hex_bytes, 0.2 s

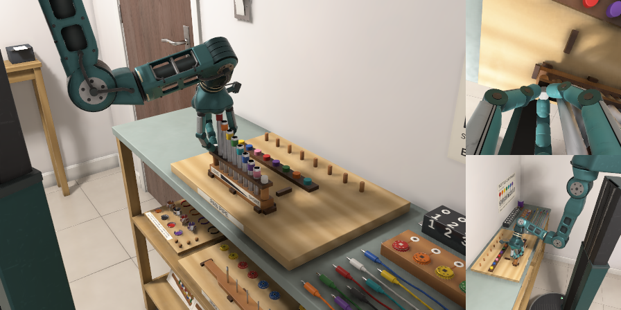R -65 464 1022, 0 100 0, 36 0 -93, 10, tips 0 -13 151, 12 7 151, -11 6 151. Base. Camera 573, -2 44 90, 100 5 0

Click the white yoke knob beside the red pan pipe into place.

8028017D3800800800FFF800800800800800800800800800800800800
